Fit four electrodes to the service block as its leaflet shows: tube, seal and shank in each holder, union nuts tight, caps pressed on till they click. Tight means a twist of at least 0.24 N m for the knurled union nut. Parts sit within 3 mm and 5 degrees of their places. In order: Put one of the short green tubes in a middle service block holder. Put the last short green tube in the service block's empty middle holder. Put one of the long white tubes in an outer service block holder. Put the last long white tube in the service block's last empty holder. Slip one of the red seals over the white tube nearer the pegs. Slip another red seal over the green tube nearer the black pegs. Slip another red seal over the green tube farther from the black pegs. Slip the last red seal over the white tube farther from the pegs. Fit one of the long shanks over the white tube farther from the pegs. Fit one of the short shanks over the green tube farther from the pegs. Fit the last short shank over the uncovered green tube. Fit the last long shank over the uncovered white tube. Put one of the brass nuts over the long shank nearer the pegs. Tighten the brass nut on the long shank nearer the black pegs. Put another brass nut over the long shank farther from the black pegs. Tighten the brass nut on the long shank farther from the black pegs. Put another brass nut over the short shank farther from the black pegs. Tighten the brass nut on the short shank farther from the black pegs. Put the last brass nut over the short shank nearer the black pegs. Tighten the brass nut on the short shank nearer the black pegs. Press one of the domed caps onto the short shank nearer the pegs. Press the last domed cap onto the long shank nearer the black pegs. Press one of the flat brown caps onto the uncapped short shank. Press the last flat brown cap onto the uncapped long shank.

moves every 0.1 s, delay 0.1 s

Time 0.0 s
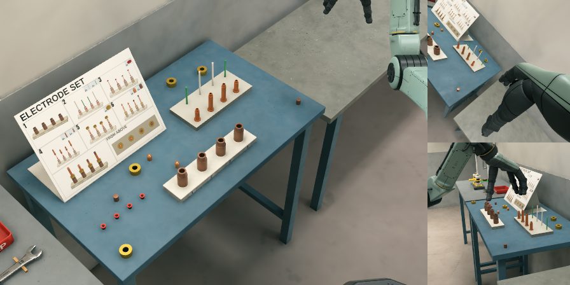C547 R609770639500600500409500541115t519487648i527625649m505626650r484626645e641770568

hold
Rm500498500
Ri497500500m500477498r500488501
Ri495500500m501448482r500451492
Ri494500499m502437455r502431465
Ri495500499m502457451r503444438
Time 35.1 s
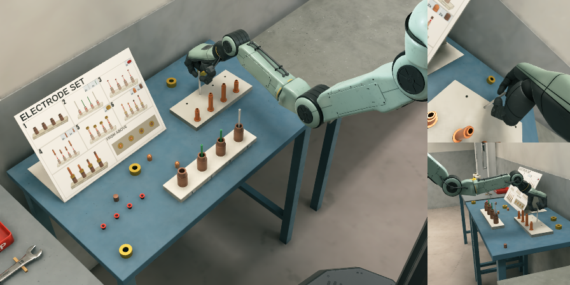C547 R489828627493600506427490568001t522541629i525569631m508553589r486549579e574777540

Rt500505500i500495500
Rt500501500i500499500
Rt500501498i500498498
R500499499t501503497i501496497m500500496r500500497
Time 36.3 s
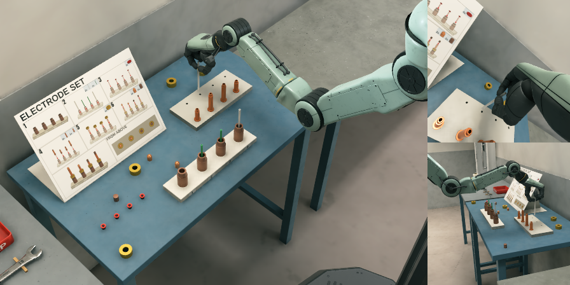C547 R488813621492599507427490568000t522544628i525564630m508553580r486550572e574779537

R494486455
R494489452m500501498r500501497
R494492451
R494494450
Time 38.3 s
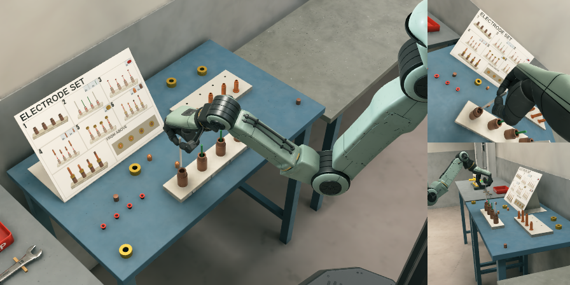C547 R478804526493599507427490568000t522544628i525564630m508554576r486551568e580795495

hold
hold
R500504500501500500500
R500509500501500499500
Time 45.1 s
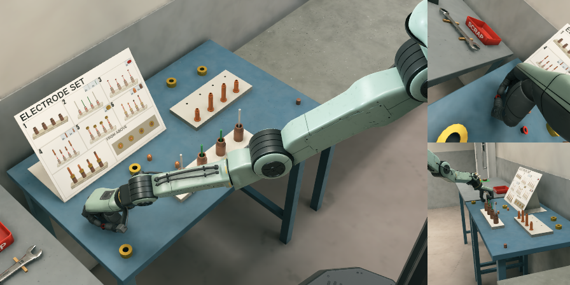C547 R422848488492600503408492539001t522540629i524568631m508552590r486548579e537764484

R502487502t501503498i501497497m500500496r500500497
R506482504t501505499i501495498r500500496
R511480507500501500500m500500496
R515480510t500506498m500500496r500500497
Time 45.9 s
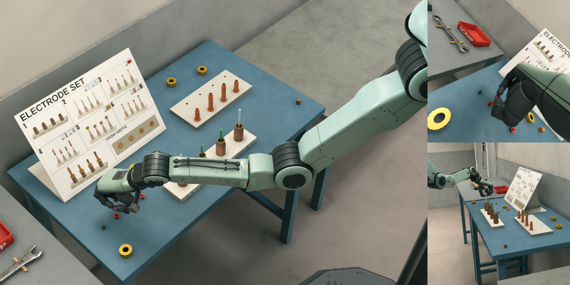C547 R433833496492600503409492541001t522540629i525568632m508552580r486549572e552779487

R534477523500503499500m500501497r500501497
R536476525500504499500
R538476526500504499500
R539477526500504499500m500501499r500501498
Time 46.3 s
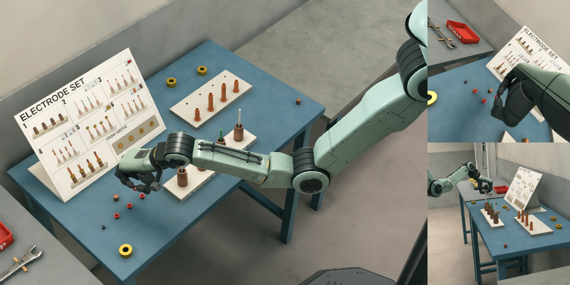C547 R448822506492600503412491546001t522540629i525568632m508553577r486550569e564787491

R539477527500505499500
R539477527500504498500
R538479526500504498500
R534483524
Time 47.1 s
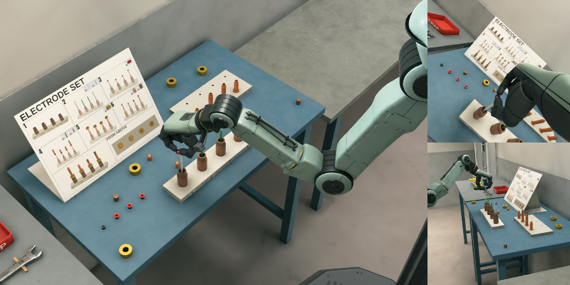C547 R477807525493600504416491554002t522540629i525568632m508554576r486551567e582795496

R501501502
hold
hold
R500504500
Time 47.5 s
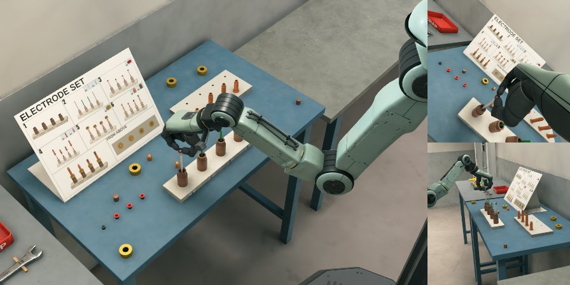C547 R478808526493600504416492554002t522540629i525568632m508554576r486551567e583796496

R500509500
R500510500
R500510500
R500514500
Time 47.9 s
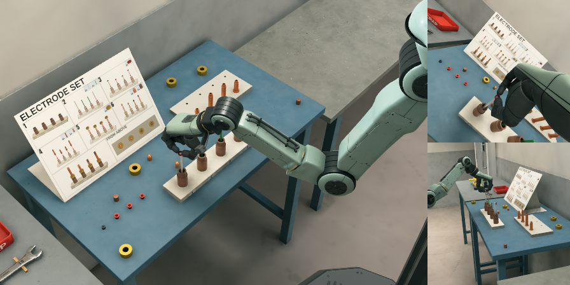C547 R478811526493600504416492554002t522540629i525568632m508554576r486551567e584796496

R500519499
R501523499
R501526500
R500524500
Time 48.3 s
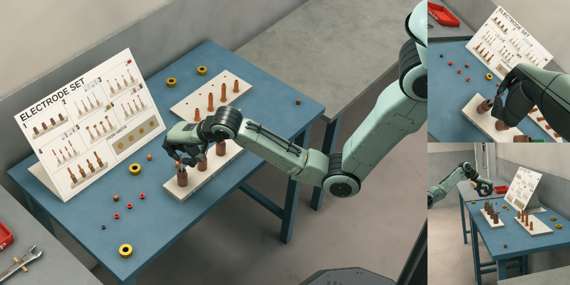C547 R478820526494600504416492554002t522540629i525568632m508554576r486551567e587797495

R500520500
R500514500
R500508500
R500504500
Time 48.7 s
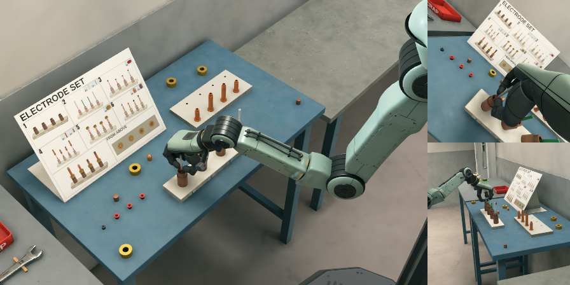C547 R478828526494600504416492554002t522540629i525568632m508554576r486551567e590798495

hold
hold
hold
Rt500504498i500497498
Rt501500500i500499500
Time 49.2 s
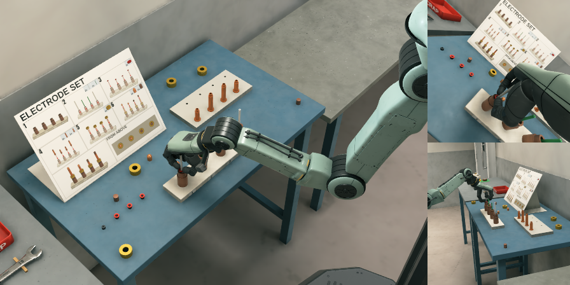C547 R478829526493600504416492554002t522540629i525568632m508554576r486551567e591798495

Rt500499500i500501500
hold
Rt500498500i500502500
Rt500496500i499507500m500499506r500498505
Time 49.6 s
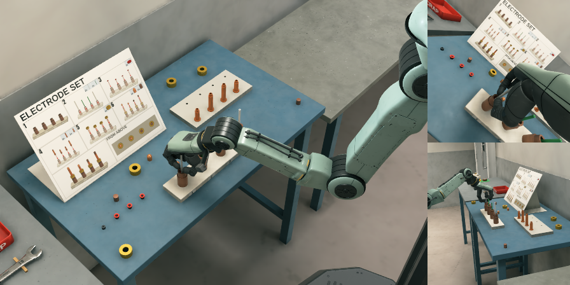C547 R478829526493600504416492554003t522539629i525568632m508554576r486551567e591798495

Rt500496500i499507499m500500507r500497508
Rt500498500m500500507r500497508
Rt500501500m500500507r500500506
Rm500499506r500500504
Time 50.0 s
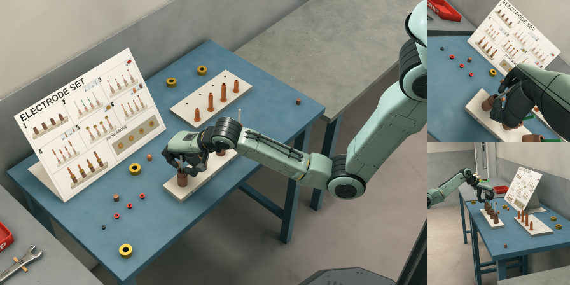C547 R478829526493600504416492554010t522535629i524575631m508554584r486548576e591798495

R500496500
R500488500r500500502
R500476500m500500501
R500465500
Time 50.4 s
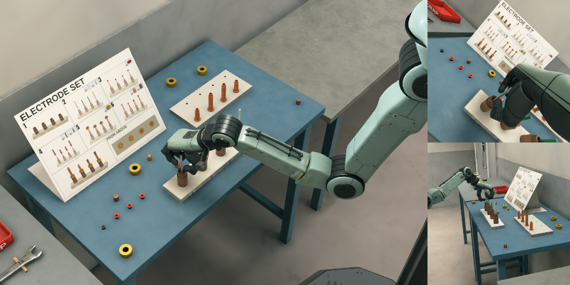C547 R478825526493600504416492554008t522537629i524576631m508553589r486548579e590798495

R500463500t500496500i499504500
R498468499
R493478496t500497500
R486490491500501499500
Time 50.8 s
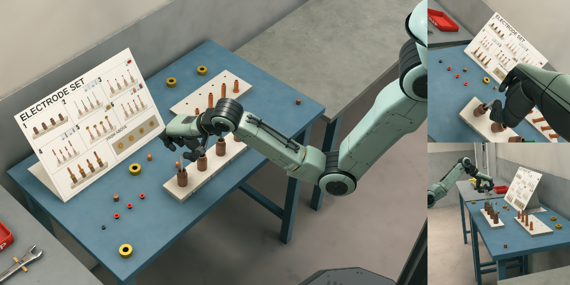C547 R477810526493600504416492554013t522533629i523579631m508553590r486548580e585796496

R476500486500502500500
R467508481500503500500
R462515477500504500500
R460519476500504500500
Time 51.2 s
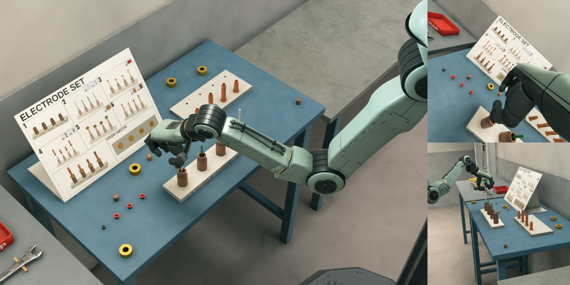C547 R466811519494600505418492557014t522533629i523580631m508553590r486548580e576793494

R460521476500504501500
R460522476500505501500
R462523476500505501500
R465522478500504501500
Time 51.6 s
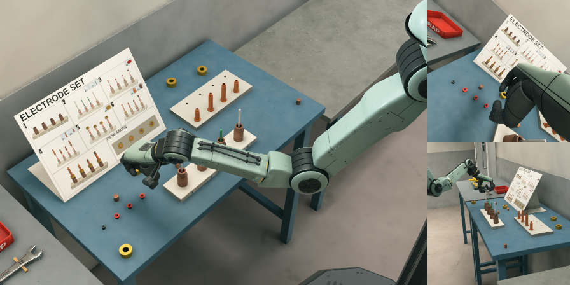C547 R448821508495600505423493563014t522533629i523580631m508553590r486548580e563787490

R468522480500503501500
R471521483500503501500
R477519486500503502500
R485515491
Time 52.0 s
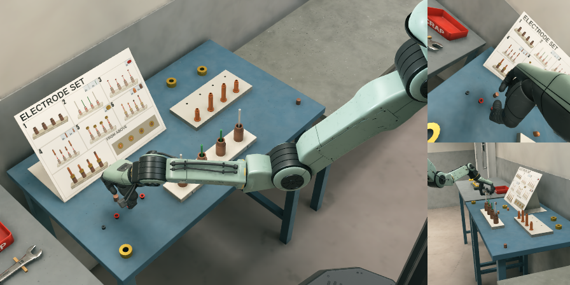C547 R435831499495600505426493567014t522533629i523580631m508553590r486548580e550777485

R492511495
hold
hold
R500500501500500500500
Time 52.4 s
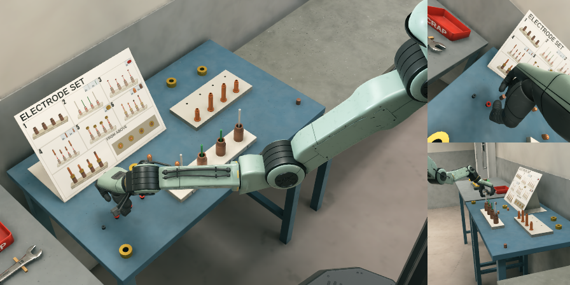C547 R431834497494600505427492568014t522533629i523580631m508553590r486548580e546773484

hold
hold
R500505500
R500511500
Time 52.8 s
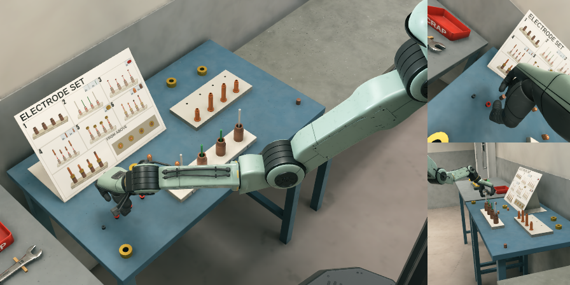C547 R431835497494600505427492568014t522533629i523580631m508553590r486548580e545773484

R500518500
R500522500
R501522500
R501517500t500502500i500498500
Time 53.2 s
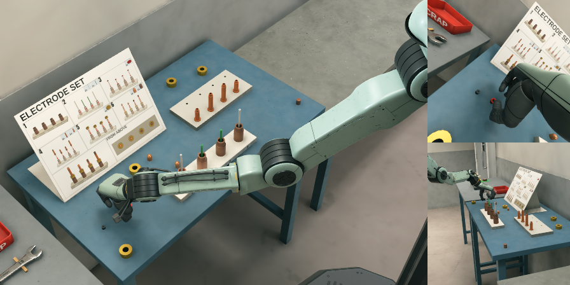C547 R431843497495600505427492568014t522533629i523580631m508553590r486548580e544771484

R500511500t500505500i501495500
R500507500i501495500
Ri501495500
R500501500i500495500
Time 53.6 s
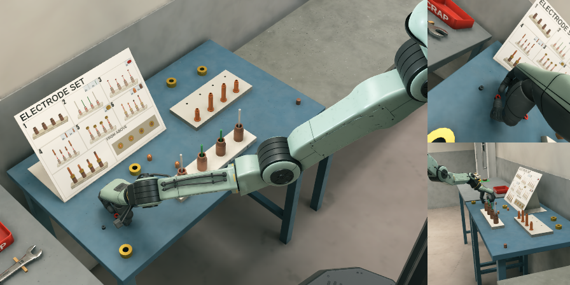C547 R431848497494600505427492568007t522537629i524575631m508553590r486548580e542770483

Rt500501500i500495500
Rt500502500i501495500
Rt500503500i501495500
Rt500504500i501495500
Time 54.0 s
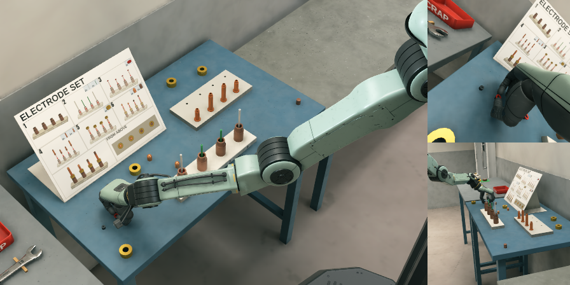C547 R431848497494600505427492568002t522539629i525569631m508553590r486548580e542770483

R501499500t500501499i500499499
R501493500t500503497i500497497m500500498r500500498
R501485501i500496497m500499496r500500496
R503475503t501505498i501495498
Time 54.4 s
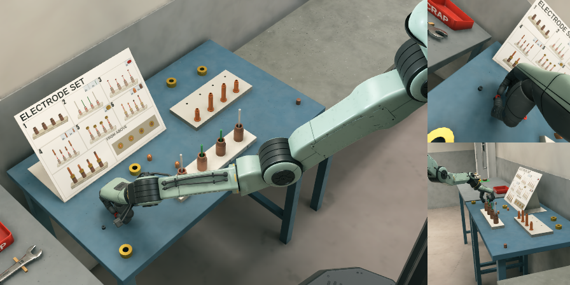C547 R432846497494600505427492568002t522539628i524568631m508553588r486548579e543771484

R506469505t501505499m500500496r500500496
R511468508m500500496r500500497
R516469511t501506498i501495497m500500496r500500497
R520471514i501494497m500500496r500501497
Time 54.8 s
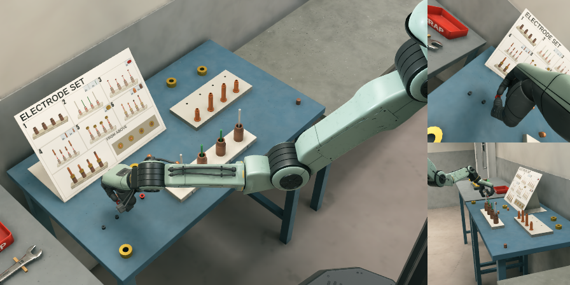C547 R435832500494600505427492568001t523539629i525568631m508552583r486548574e549776485

R524473518t500507497m500500496r500501497
R529475522m500500496r500501497
R534476525m500501497r500501497
R537479527
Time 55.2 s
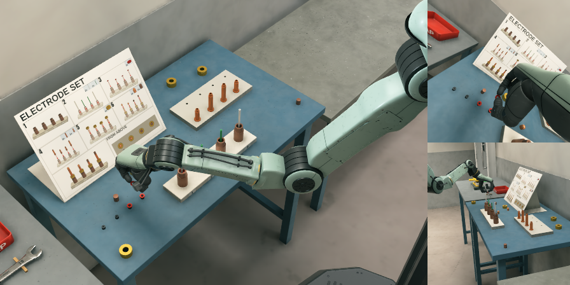C547 R447820509493600505427492568001t522540629i525568631m508552578r486550570e558784488

R538481527
R539483528t501507497m500501499r500502499
R539484529
R539485529
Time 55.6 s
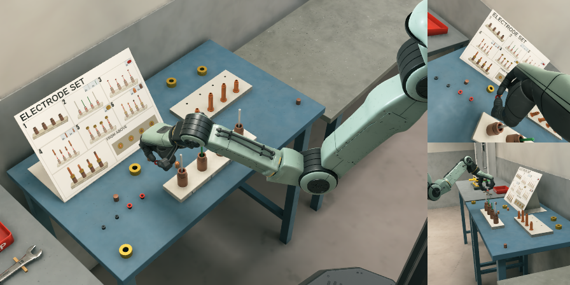C547 R464812521493600505427492568002t522540629i525568631m508554576r486552568e570790493

R539485528
R539489528
R537493527
R532499524
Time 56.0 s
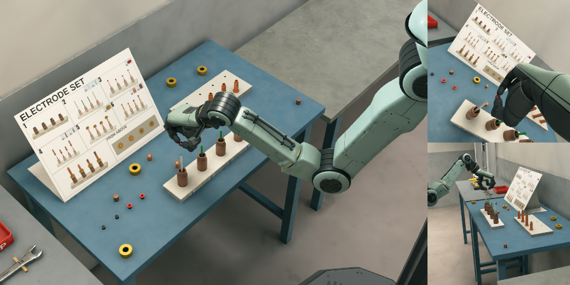C547 R481806533493600505427492568002t522540629i525568631m508554576r486552567e581795496

R527506520
R520512514
R513516510
R507517505
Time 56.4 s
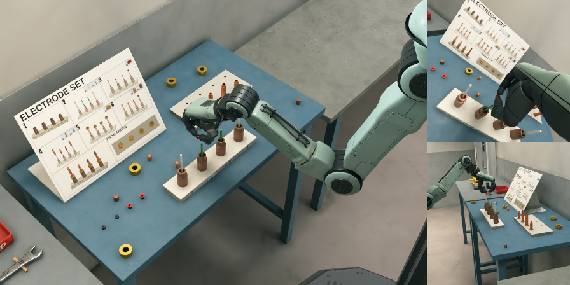C547 R491809541494600505427492568002t522540629i525568631m508554576r486552567e590798498

R503514502t501505498i501495498
R501508501t501503498i500496498m500500501r500499501
Rm500499503r500499502
Rr500499503
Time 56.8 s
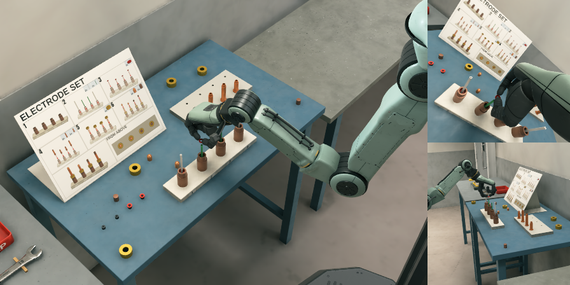C547 R493814542494600505427492568002t523539629i524568631m508554576r486551568e594799497

Rm500499503r500499503
R500500499
R500504499
R500509500
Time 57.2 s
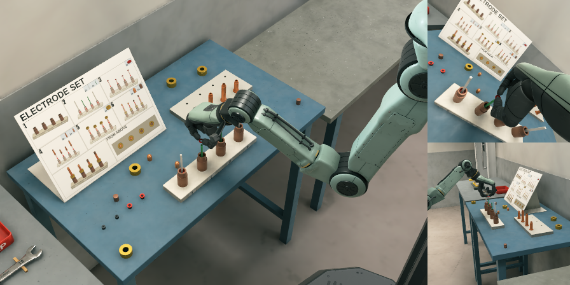C547 R493814542494600505427492568002t523539629i524568631m508553580r486550571e594799497

R500510500
R500510500
R500514500
R500518500
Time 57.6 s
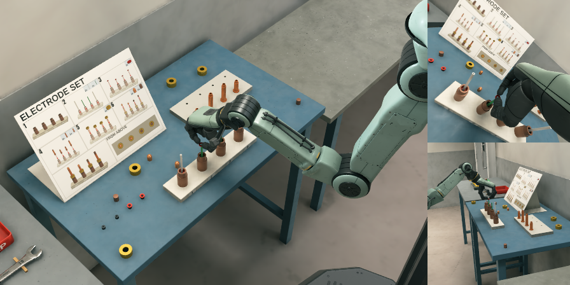C547 R493819542494600505427492568002t523539629i524568631m508553580r486550571e595799496

R500519500
R500518500
R500514500
R501509499
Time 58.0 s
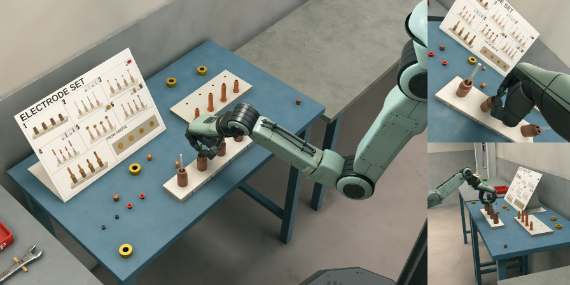C547 R493827542495600505427492568002t523539629i524568631m508553580r486550571e598800496

R501504499
R500501500
hold
hold
Rt500502499i501497498
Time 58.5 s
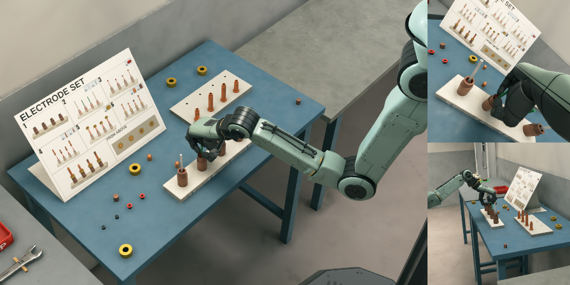C547 R493829542494600505427492568002t523539629i524568631m508553580r486550571e599800495

Rt500501500i500499500
Rt500499500i500501500
hold
Rt500498500i500502500
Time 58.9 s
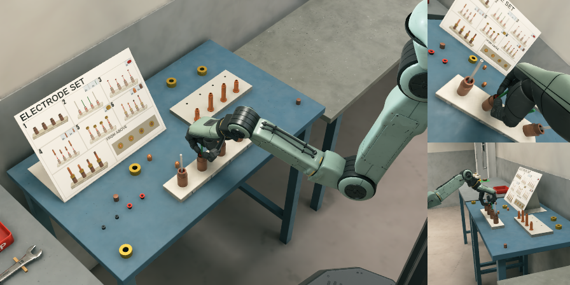C547 R493829542494600505427492568002t523539629i524568631m508553580r486550571e599800495

Rt500496500i499507500m500500504r500499504
Ri499507500m500500507r500499506
Rt499499500i499505499m500500507r500499506
R500498500t500501500m500500505r500499504
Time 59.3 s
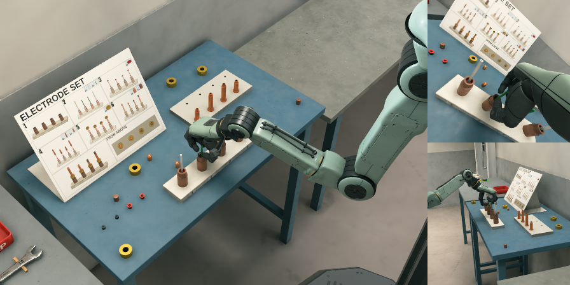C547 R493829542494600505427492568009t523535629i524575631m508552586r486549576e599800495

R500491500t500502500
R500483500t500499500i500502500
R500473500t500497500i500504500r500500501
R499467499
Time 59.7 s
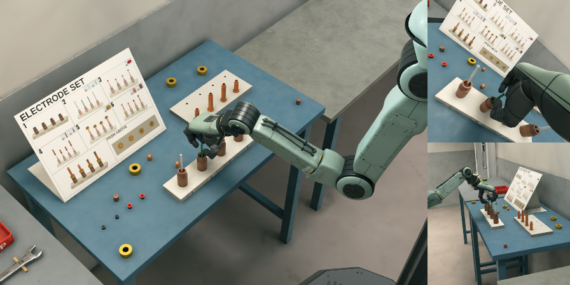C547 R493824542494600505427492568010t522536629i523577630m508552589r486548579e598800496

R494468496500499500500
R487474492500497500500
R479481487500494499500
R471486482500492499500
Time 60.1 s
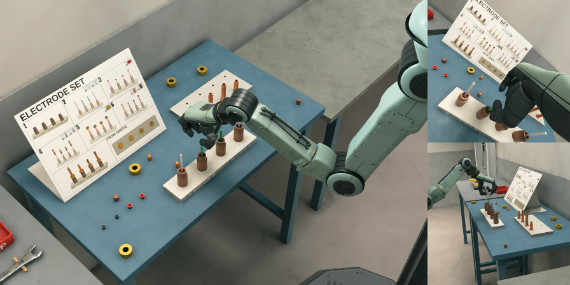C547 R489811539494600505425492565013t522534629i523580630m508552589r486548580e591798497

R464490477500489500500
R459495474500487500500
R457499473500485500500
R457502473499484501500
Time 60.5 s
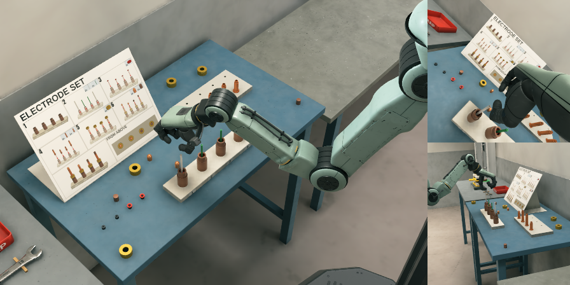C547 R472807528494600505414492551013t522534629i523580630m508552589r486548580e579794498

R459505474499484501500
R461508475500484501500
R465512477500484501500
R469516479499484501500
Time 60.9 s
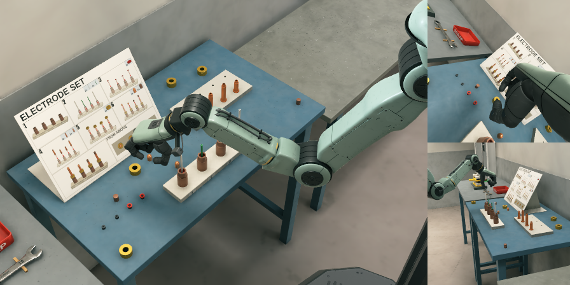C547 R454810516494600503404493528013t522534629i523580630m508552589r486548580e568789498

R474519484499485502500
R478522487499485502500
R483525490499485501500
R486527493500487501500
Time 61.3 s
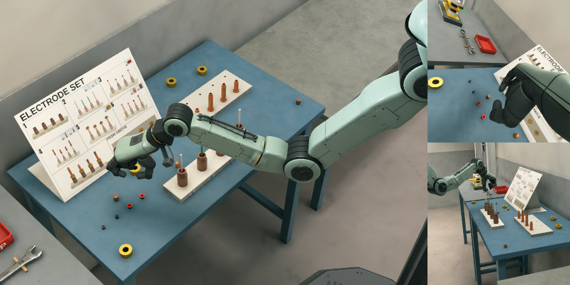C547 R443819509493600501400493505013t522534629i523580630m508552589r486548580e561785498

R491530495500490501500
R494530496499492501500
R497524499499495501500
R500517500500497501500
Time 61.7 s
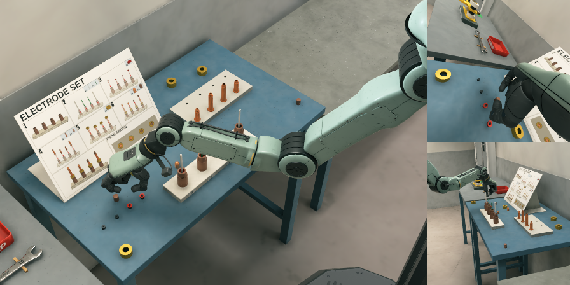C547 R439831506493600499401493490013t522534629i523580630m508552589r486548580e557782500

R501510500
hold
hold
hold
R500505501
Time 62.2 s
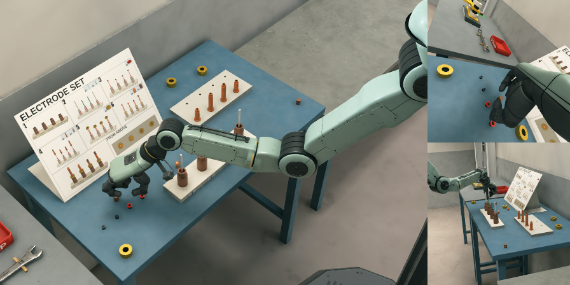C547 R439834506492600499401492488013t522534629i523580630m508552589r486548580e557782500

R500511501
R500518500
R500522500
R500522500
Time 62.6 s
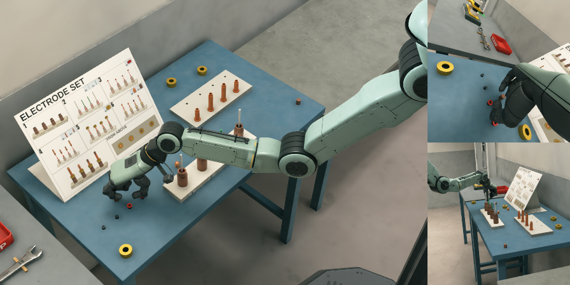C547 R439839506493600499401493488013t522534629i523580630m508552589r486548580e557782500

R500517500t500502500i500498500
R500511500t500505500i500495500
R500507500i500495500
Ri501495500
